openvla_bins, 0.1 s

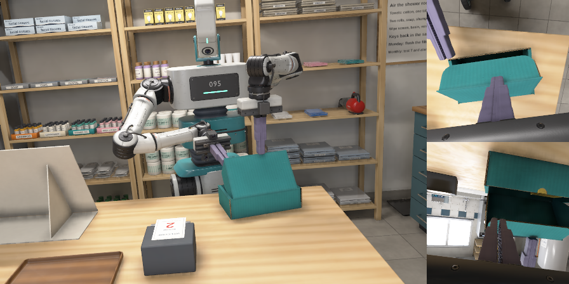R 39 63 1275, 31 40 -86, 95 -15 27, 4. L 148 24 1220, 6 95 30, 97 -13 22, 0. Base. Camera 497, -7 -97 -23

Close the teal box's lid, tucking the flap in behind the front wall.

140 122 126 126 122 127 0 128 128 128 128 128 128 8 128 128 128
